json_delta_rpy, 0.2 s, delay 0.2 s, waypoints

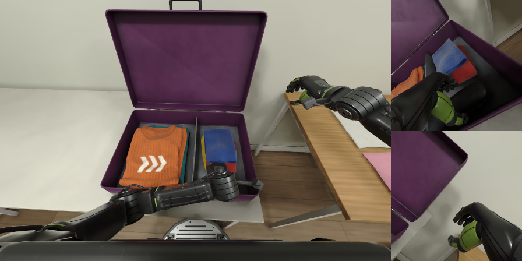R 553 -373 306, 47 3 -88, 88 8 47, 34, tips 15 22 125, 21 71 125, 4 71 125, -12 72 122, -27 73 109. L 306 -97 67, -11 0 -99, -99 3 11, 68, tips 15 -5 124, 21 -88 126, 4 -89 125, -13 -89 121, -28 -90 109. Base. Head 0 52. Camera 97 -3 674, 62 0 -79, 0 -100 0

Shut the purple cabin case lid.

{"right": {"position": {"x": 0.2, "y": -0.2, "z": -0.2}, "rotation": {"roll": -0.1, "pitch": 0.0, "yaw": 0.0}, "grip": 0.36, "thumb": {"thumb_x": -0.2, "thumb_y": -0.2, "thumb_z": 0.0}, "index": {"index_x": 0.0, "index_y": -0.1, "index_z": 0.0}, "middle": {"middle_x": 0.0, "middle_y": -0.1, "middle_z": 0.0}, "ring": {"ring_x": 0.4, "ring_y": 0.5, "ring_z": 0.2}, "little": {"little_x": 0.1, "little_y": 0.1, "little_z": 0.0}}, "left": {"position": {"x": 0.1, "y": 0.0, "z": 28.2}, "rotation": {"roll": 0.0, "pitch": 1.0, "yaw": -0.1}, "grip": 0.72, "thumb": {"thumb_x": 0.0, "thumb_y": 0.4, "thumb_z": 0.1}, "index": {"index_x": 0.0, "index_y": 0.2, "index_z": 0.0}, "middle": {"middle_x": 0.1, "middle_y": 0.1, "middle_z": 0.0}, "ring": {"ring_x": 0.1, "ring_y": 0.4, "ring_z": 0.0}, "little": {"little_x": 0.0, "little_y": 0.0, "little_z": 0.1}}, "base": {"forward": -0.1, "left": 0.3, "turn_left": 0.0}, "head": {"pan": -0.1, "tilt": 0.1}}
